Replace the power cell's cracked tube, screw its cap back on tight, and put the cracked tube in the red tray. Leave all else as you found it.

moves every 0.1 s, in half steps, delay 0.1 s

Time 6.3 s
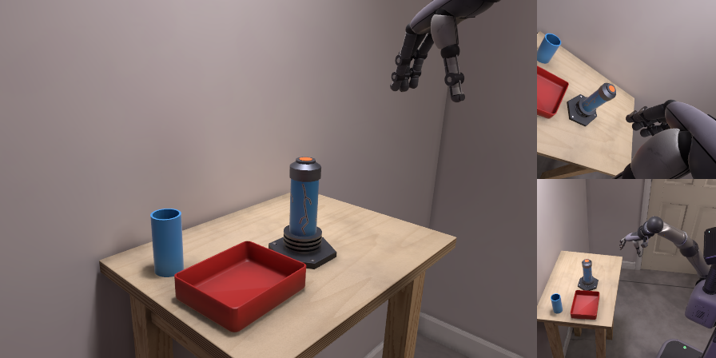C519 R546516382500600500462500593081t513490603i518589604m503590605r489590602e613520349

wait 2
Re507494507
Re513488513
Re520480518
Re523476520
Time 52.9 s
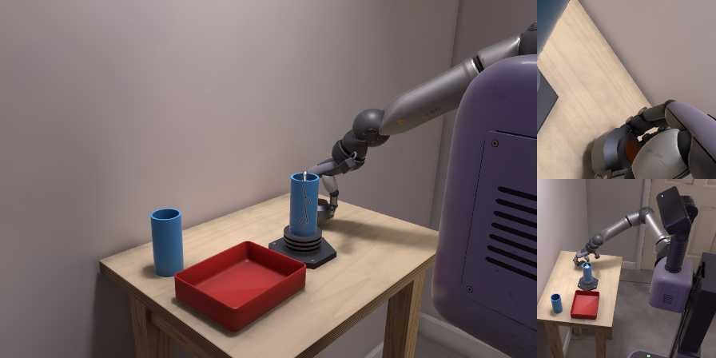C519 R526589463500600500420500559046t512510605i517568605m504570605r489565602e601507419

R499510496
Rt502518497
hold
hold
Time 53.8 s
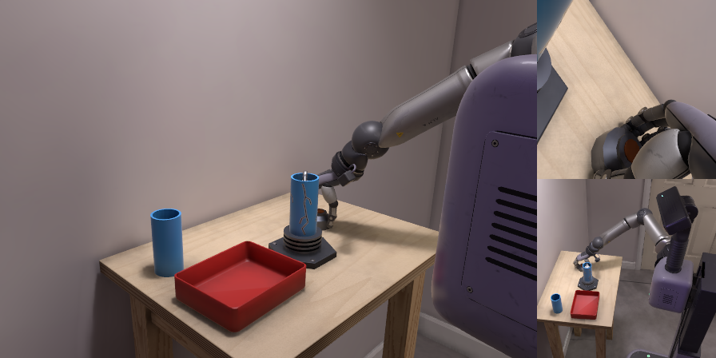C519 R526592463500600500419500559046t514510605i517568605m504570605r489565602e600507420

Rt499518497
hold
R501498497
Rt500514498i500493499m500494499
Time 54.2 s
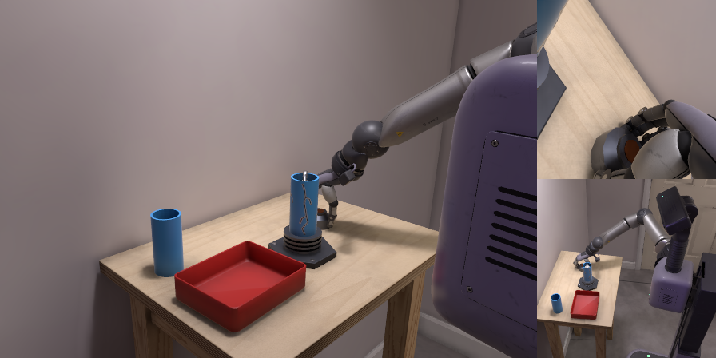C519 R526591463500600500420500559046t513510605i517568605m504570605r489565602e600507420

R501498497500502500500t500505500i500498500m500498500r500499500
R499498498500504500500t500499500i500501500m500501500r500501500
Rt500498500i500502500m500502500r500503500
Rt500497500i500503500m500504500r500504500
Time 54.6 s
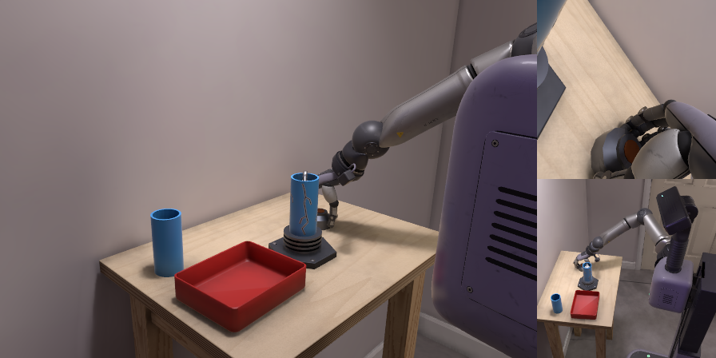C519 R526591463500600500420500561050t513508605i517570605m503571605r489566602e600507420

R501498497502502499500t500496500i500504500m500505500r500505500
R501492497t500491500i500509500m500508500r500512500
R499464496t500493500m500506500
R497428495500500500500
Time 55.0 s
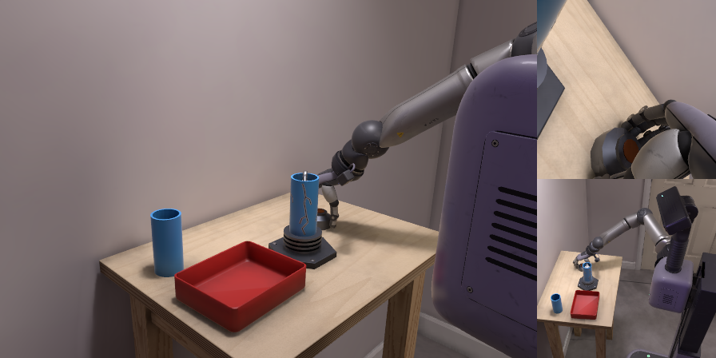C519 R526590463500600500421500561065t513501605i517578606m503578606r489577602e601506419

R494392484
R492370470
R482368442
R475378416e531460474
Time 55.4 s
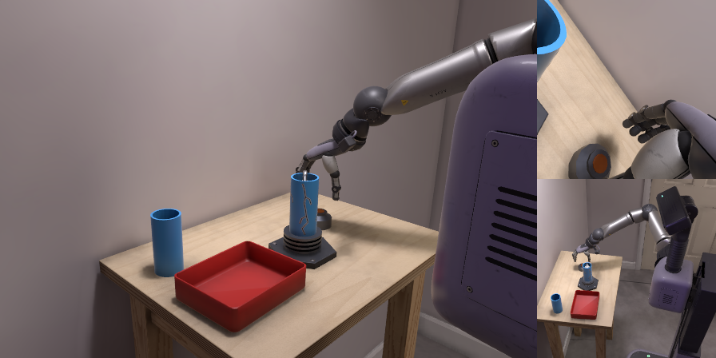C519 R524570459500600500421500561068t513499605i517579605m503579606r489579602e607499415

R467402390
R462428376
R464464382
R470496402
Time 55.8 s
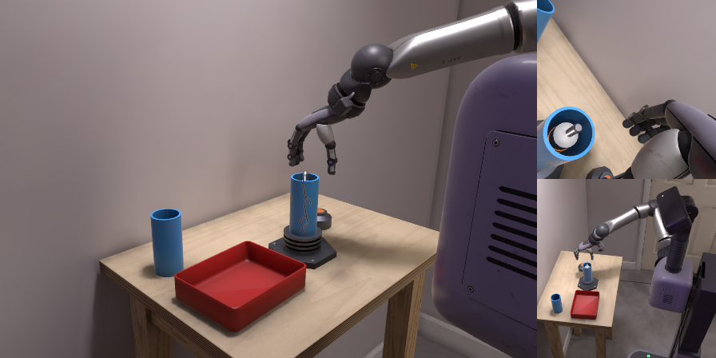C519 R518556439500600501421500561068t513499605i517579605m503579606r489579602e608492412

R480530439t499500500
R490552471
R496546491
hold
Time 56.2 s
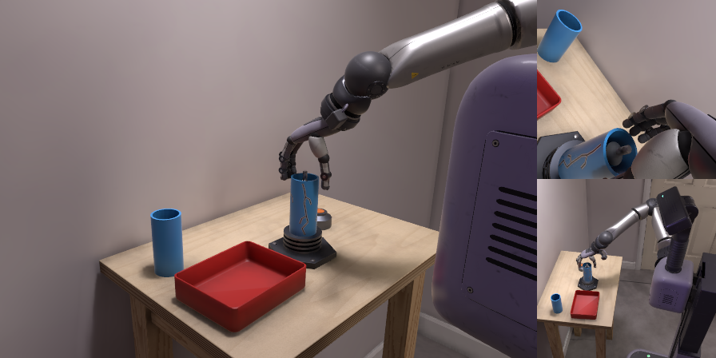C519 R516563432500600500421500561068t512499605i517579605m503579606r489579602e605492413

hold
hold
hold
Rt500503500i500496500m500496500r500496500
Rt500511500i500489500m500488500r500488500
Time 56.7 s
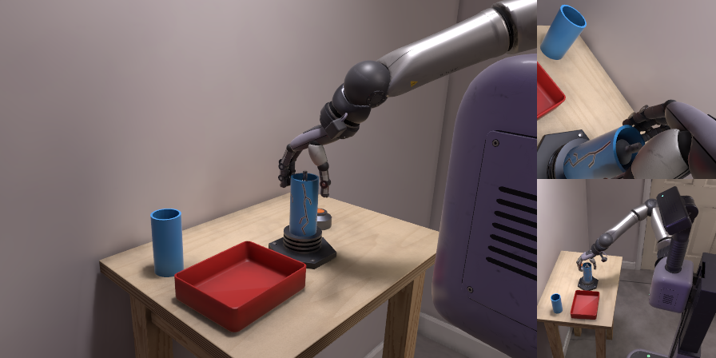C519 R516564432500600500421500561067t512500605i517579605m503579606r489579602e605492413

Rt500511500i500489500
Rt500511500i500489500m500488500r500489500
Rt500508500i500495500m500495500r500495500
Rt500498500i500495500m500499500r500497500
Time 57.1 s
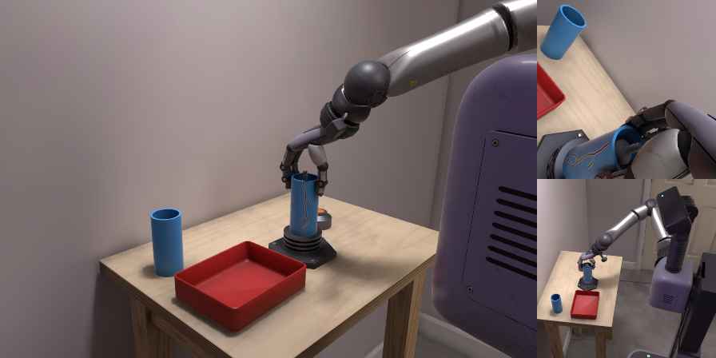C519 R516563432500600500421500561045t512510605i517567606m503567606r489566602e605492413

Rt500504499i500498499m500499499r500497500
Rt501510499i500496499m500497499r500497500
R499494498t501516498i500494499m500496499
R499470498t501514498
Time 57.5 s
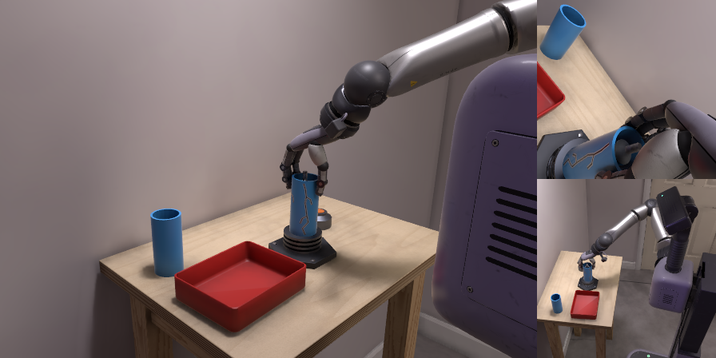C519 R516563432500600500421500561043t513511604i517566605m503567605r489563602e605492413

R499440498t501515498i500491499m500493499r500497500
R499402498i500490499
R499376496
R494362492t500514498
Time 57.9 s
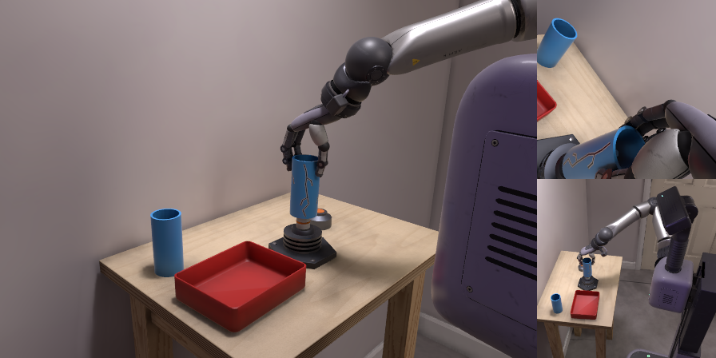C519 R516550432500600500421500561042t513512604i518566605m503566605r489560602e607488410

R488362482500498500500
R469378458
R451400431500496500500
R432440406
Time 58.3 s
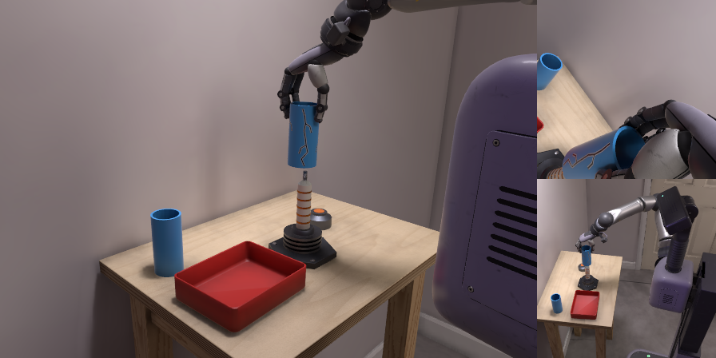C519 R512528426500600500420500560042t513511604i518566605m503566605r489560602e606480405

R424480394500496500500
R423526393
R428558401
R439590416498498501500
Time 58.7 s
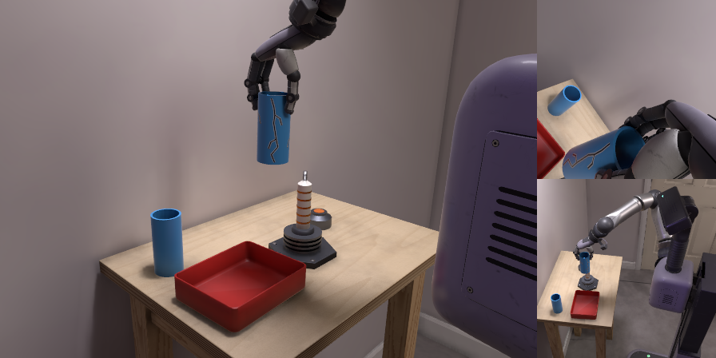C519 R499529409500600501419500559042t513511604i518566605m503566605r489560602e592471401

R452608433
R468622452500498500500
R478622467500498500500
R487604480
